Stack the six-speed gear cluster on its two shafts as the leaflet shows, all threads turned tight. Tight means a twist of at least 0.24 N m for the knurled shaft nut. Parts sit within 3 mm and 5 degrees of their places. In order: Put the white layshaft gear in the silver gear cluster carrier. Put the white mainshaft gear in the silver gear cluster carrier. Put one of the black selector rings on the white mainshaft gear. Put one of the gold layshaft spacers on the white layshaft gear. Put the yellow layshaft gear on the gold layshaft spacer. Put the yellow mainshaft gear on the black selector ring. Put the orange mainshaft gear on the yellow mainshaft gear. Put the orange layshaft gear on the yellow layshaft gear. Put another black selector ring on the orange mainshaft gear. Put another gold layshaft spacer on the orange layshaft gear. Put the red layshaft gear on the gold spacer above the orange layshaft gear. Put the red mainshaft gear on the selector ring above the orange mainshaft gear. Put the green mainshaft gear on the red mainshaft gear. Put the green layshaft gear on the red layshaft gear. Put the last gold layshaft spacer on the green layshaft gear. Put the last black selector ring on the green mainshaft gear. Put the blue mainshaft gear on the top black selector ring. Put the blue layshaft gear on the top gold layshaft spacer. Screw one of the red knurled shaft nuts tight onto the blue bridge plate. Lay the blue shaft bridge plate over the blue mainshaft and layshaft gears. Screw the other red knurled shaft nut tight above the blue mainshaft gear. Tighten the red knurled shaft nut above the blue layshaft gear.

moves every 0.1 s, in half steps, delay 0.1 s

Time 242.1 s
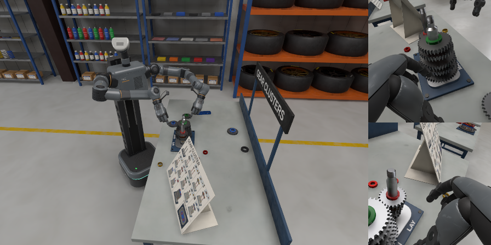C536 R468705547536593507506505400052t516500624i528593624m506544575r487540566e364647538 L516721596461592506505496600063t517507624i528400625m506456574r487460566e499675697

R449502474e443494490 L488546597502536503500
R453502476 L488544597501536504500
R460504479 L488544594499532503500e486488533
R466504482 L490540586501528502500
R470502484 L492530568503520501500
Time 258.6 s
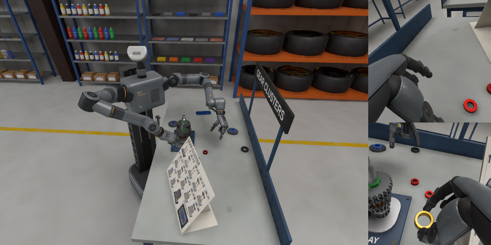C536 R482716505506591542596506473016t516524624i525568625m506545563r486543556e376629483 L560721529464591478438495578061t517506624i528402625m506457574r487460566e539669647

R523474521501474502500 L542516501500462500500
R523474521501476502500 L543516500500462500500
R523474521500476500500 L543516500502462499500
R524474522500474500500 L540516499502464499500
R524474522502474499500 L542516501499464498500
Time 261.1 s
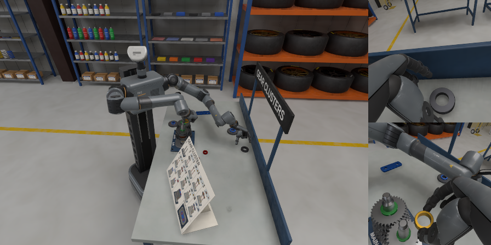C536 R505690527475591533587506549016t516524624i525568625m506545563r486543556e410635484 L608739528508591459405495468059t517505624i528403625m506457574r487460566e538694621

R477506527498500501500 L510520493t500496500i500504500
R484514523498500501500 L510524493t500496500i500504500e498502487
R490522514499500503500t503509498 L513528494t500499500i500501500e498502487
R496530508 L509532496t500496500i500504500e497506488
R498534504 L505532497t499500500i500499500
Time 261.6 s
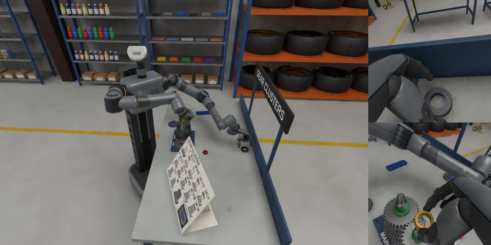C536 R500693533473591532587509549016t517524624i525568625m506545563r486543556e407634483 L611745526508591459405495468049t517498624i528410625m506457574r487460566e537695617

R500530500 L502526499i500499500
R497528499e504506499 L498518501t500501500i500498500
R497526499
R500524500 L498504501
R501524502 Li500501500
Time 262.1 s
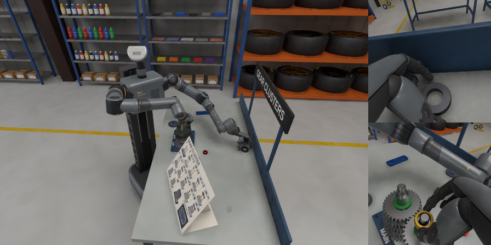C536 R499701534472590532587509549016t518524623i525568625m506545563r486543556e408637483 L611751526509591459405495468049t517498624i528409625m506457574r487460566e536697615

R500524500
R500528500
R500532500
R500528500t501510498i499491498
R500520500t501508498i499492498 Li500501500
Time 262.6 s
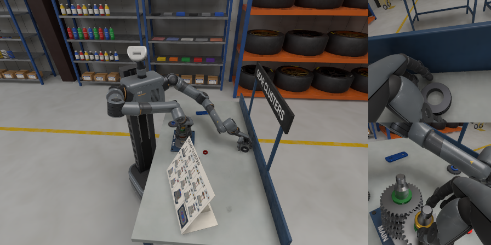C536 R499709534472590532587509549016t518524623i525568625m506545563r486543556e410640482 L611751526509591459405495468049t517498624i528409625m506457574r487460566e536697615

R500512500
hold
Rt502511498i499490498
Rt502513498i499488497
Rt501510498i499491498 Lt500498500i500504500
R500502500t501503499i500497499 L500502500t500496500i500505500
R500500500t500499500i500501500e502488503 L499500498i500506500
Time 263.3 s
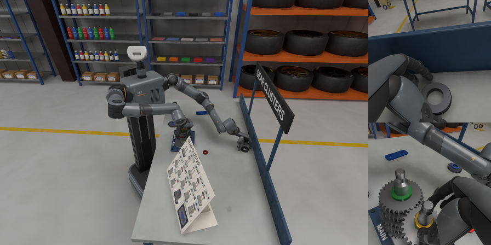C536 R499711534473590533587509549016t517524623i525567625m506545563r486543556e410642482 L611751526509591459405495468049t517498624i528409625m506457574r487460566e536697615

Rt500499500i500502500e502488503 Lt500496500i500506500
Rt500498500i500502500 Lt500497500i500506500
Rt500497500i500502500 Lt500497500i500506500
Rt500494500i500506500m500500502r500499502 Lt500497500i500506500
R500498500t500494500i501507500m500500506r500499505 Li500505500
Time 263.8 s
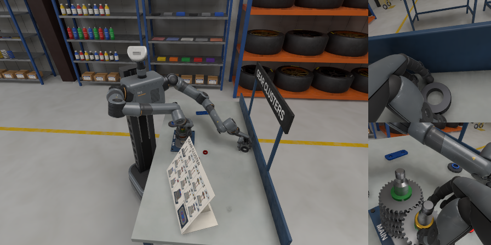C536 R499711534472590532587509549020t517521623i526570625m506545563r486543556e410640483 L611751526509591459405495468040t517493624i527416625m506457574r487460566e536697615

Rr500499505 Lt500498500i500505500
Rm500500506r500499505 Lt500498500i500501500
Rm500500505r500499505 Lt500497500i500499500
Rm500499505r500499504 Lt500497500i500499500
R502494496r500499503 Lt500497500
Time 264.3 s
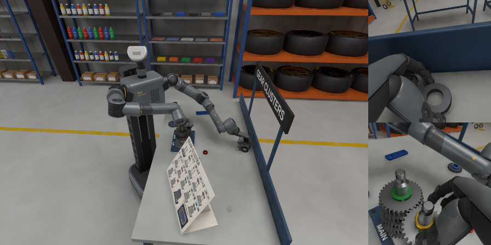C536 R499711534472590532587509549029t517515623i526577625m506544571r487541563e410640483 L611751526509591459405495468035t517490624i527420625m506457574r487460566e536697615

R506486494m500500502r500499502 Lt500496500
R509478489 Lt500498500i500504500
R513474487 Lt500491499i499511499m500500498r500499498
R513472484 Lt501483498i499518497m500500497r500500497
R514470481 Lt501481497i499519496m500500497
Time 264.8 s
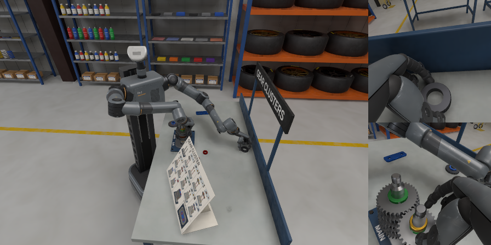C536 R501707531472590532587509549029t517515623i526577625m506544575r487540566e410640483 L611751526509591459405495468033t517488624i527420625m506457574r487460566e536697615

R507472478 Lt501479497i498520496m500500497r500500497
R493478476 Lm500500497r500500497
R480482473 L500492500m500500497r500500497
R470484469 L497474499m500500497r500500497
R462482468e461488492 L483454497499502498500
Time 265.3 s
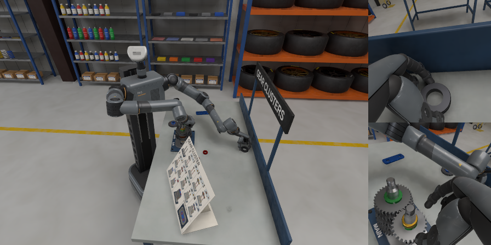C536 R501700525472590532587509549029t517515623i526577625m506544575r487540567e408639482 L611750526508591459405494468031t515487624i526422624m506456569r487460561e536697615

R453482466 L459444496499506498500t505479497m500500497r500499497
R445482464 L439440495500514500500
R441486465 L427444491500526500500
R441488462e443492497 L426450489500534500500t505479497m500499498r500499499e507478546
R441488462e442490500 L426456489500538500500e507474543
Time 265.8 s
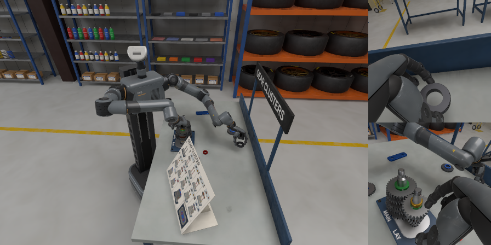C536 R488695515473591532587509549029t517515623i526577625m506544575r487540567e393637480 L599737524504591458402495479031t515487624i526422624m506456565r487459557e538694624

R440486463e442494503 L426458489498538501500e505476540
R438488464e443496504 L426460489499538503500e503476534
R441488465 L426460489501538502500e503476529
R445490467 L426460489500538500500e503476527
R451490470 L426460489498538501500e504474524
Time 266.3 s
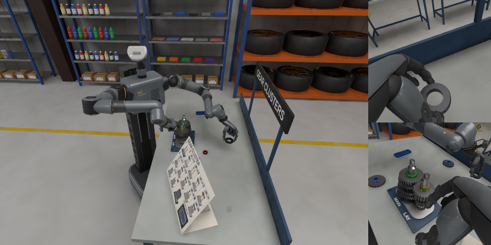C536 R471692505473591532587509549029t517515623i526577625m506544575r487540567e377635481 L578726522490591460401495514032t516487624i526422624m506455564r487458557e539687634

R457490476 L427462491498538501500
R464492478 L427462491500538500500
R468494481 L426460489500538500500
R477496487 L426458487499538503500
L426460487499536503500
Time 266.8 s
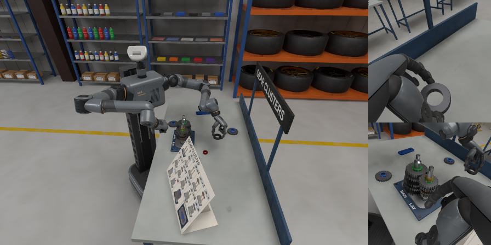C536 R460690498473591532587509549029t517515623i526577625m506544575r487540567e366635483 L557715519476591466413495548032t516487624i526422624m506455564r487458557e540681639

L427460488500536500500
L428462490500538500500
L426462489498538501500
L425460488498538501500
L425460488500538500500
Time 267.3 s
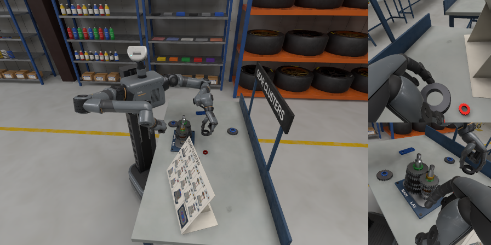C536 R459690498472591532587509549029t517515623i526577625m506544575r487540567e366635484 L536705516465591476435495576032t516487624i526422624m506455564r487458557e542677637

L425460488501538502500
L425462488501536502500
R500500500 L425460488500536500500
L425460488498536501500t505479497r500499500
L426462489498532501500
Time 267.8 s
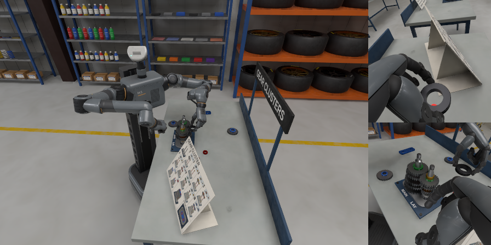C536 R459690498472591532587509549029t517515623i526577625m506544575r487540567e366635484 L514694513459591490466495594032t516487624i526422624m506455564r487458557e544676627

L431466490500522500500
L445472493500512500500
L465480494
L486490497501502502500
hold
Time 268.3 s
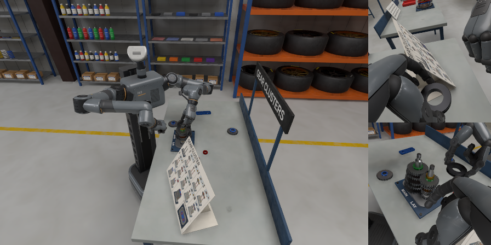C536 R458690498472591532587509549029t517515623i526577625m506544575r487540567e366635484 L498686511458591497483495598032t517487624i526422624m506455564r486457557e545675616

L501500502
hold
B499500504
B495500515
B489500532
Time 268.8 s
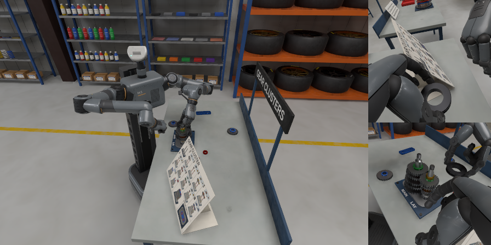C536 R459690498472591532587509549029t517515623i526577625m506544575r487540567e366635484 L498686511458591498484495598032t517487624i526422624m506455564r486457557e545675616

R502498506 L502498506 B484499548
B481499560
L501496509497498499500 B478499566
R501500502500498500500 B477499568
L497498499500500500500 B477499567
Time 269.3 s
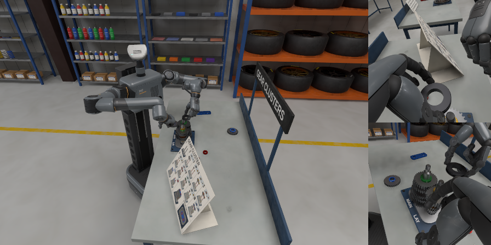C536 R471690514467591526576509564029t517515623i526577625m506544575r487540567e382635483 L507686535459591490465495594032t517487624i526422624m506455564r486457557e534675646

B479499562
B483499552
R499500498 B487499540
R499500496 B492499524
L500500493
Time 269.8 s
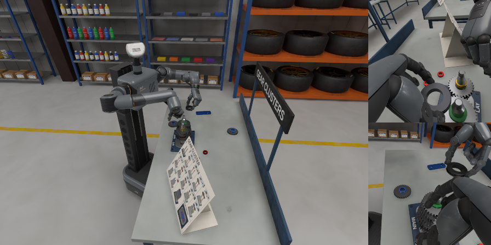C536 R481690536462591518560509580029t517515623i526577625m506544575r487540567e402635486 L512686564462591481446495584032t517487624i526422624m506455564r486457557e514675679

R498500494500502500500 L499500491
hold
hold
R499500503
hold
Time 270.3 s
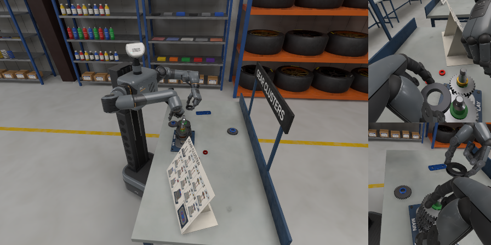C536 R482690536461590518559509580029t517515623i526577625m506544575r487540567e402635486 L512686564462591481445495583032t517487624i526422624m506455564r486457557e513675680

hold
hold
hold
hold
L486498493 B500500500
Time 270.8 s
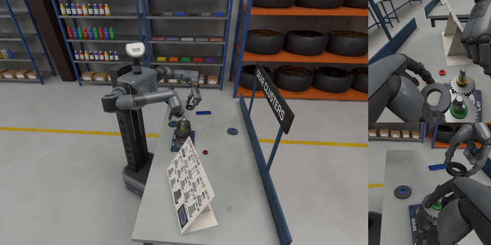C536 R482690536461590518559509580029t517515623i526577625m506544575r487540567e402635486 L512686565463591481445495583032t517487624i526422624m506455564r486457557e513675680

L472498483
L463500474
L461500471
L466506474
L476516482t502479497
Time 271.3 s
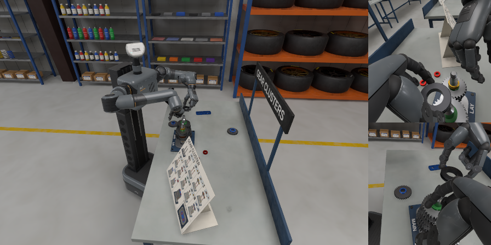C536 R482690536461590518559509580029t517515623i526577625m506544575r487540567e403635486 L505686560463591481445495583032t517487624i526422624m506455564r486457557e515676675

L487528492
L493538497
L497540499
L500538500
L500532500
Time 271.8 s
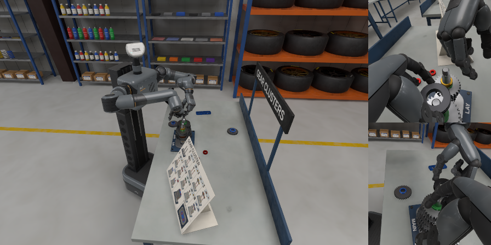C536 R482690536461591518559509580029t517515623i526577625m506544575r487540567e403635486 L501694557463591481445495583032t516487624i526422624m506455564r486457557e514680673

L500530500
L498528501
L499526503
L501522502t505479497
L500522500
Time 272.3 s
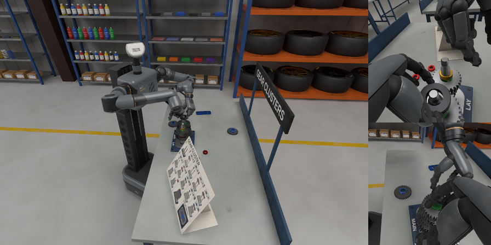C536 R482690536461591518559509580029t517515623i526577625m506544575r487540567e402635486 L501703557462591481445495583032t516487624i526422624m506455564r486457557e512684675

L499526498
L500530500
L500526500
L498520501
L498510501
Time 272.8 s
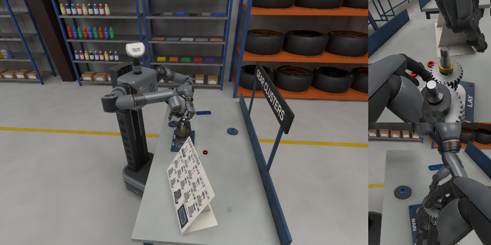C536 R482690536461591518559509580029t517515623i526577625m506544575r487540567e402635486 L501710557462591481445495583032t517487624i526422624m506455564r486457557e510687676

hold
hold
Lt501489499i499510499
L498498501t499500500i500501500
Lt500501500i500499500
Lt500502500i500499500
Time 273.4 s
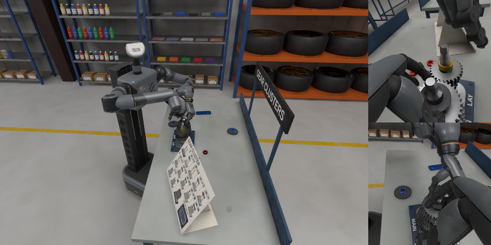C536 R482690536461591518559509580029t517515623i526577625m506544575r487540567e403635486 L501711557462591481445495583033t517487624i526421625m506455564r486457557e510688676

Lt501502500i500499500
L501496502t501503500i500498500
L505482504t500508500i501492500m500501504r500501504
L511464505t499512500i501487500m500501507r500501505
L511450505t499516500i501484500m500501507r500501505
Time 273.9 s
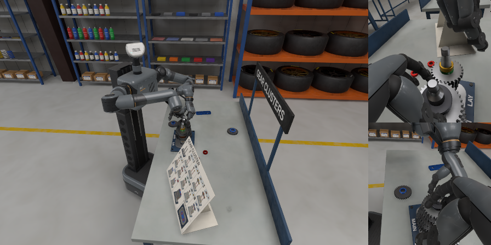C536 R482690536461591518559509580029t517515623i526577625m506544575r487540567e403635486 L502708558463591480445495583042t517494624i527414625m506456566r487458559e510687676

L513444506t500515499i501485500m500500506r500501505
L526458509m500500504r500501504
L542480513501496502500m500499503r500501504
L563502518500488500500i500499500
L580520523500480500500m500500501
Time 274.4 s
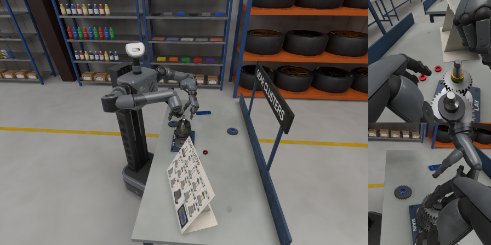C536 R481690536462591518559509580029t517515623i526577625m506544575r487540567e402635486 L510699560463591480443495582068t517511623i529397624m506456574r487460566e512681677

L590534527500472500500
L595540528500466500500
L594544526500464500500
L593546527501464497500e490506514
L591546526501464497500
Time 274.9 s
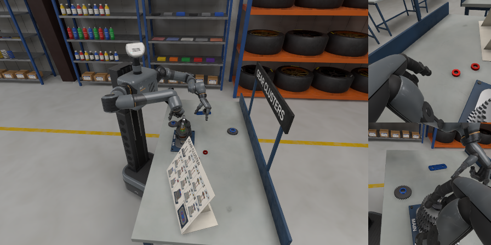C536 R482690536462591518559509580029t517515623i526577625m506544575r487540567e402635486 L535709567470590470422494562068t517511622i529396624m506456575r487460567e509683683

L593546527500464500500
L593546527500466500500
L594546526499466498500
L593546525499464498500
L591548526502464499500
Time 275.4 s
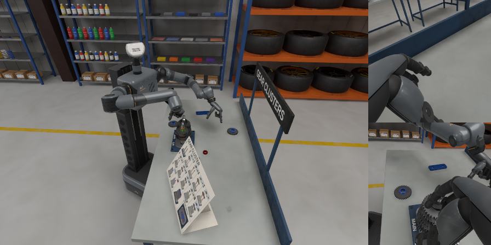C536 R482690536462591518559509580029t517515623i526577625m506544575r487540567e402635486 L562721574481590462406495533068t517511622i529396624m506456575r487460567e507686683

L591546526502464499500
L590544524499466498500
L587542522499468498500
L578538520501472497500
L562530514501482497500
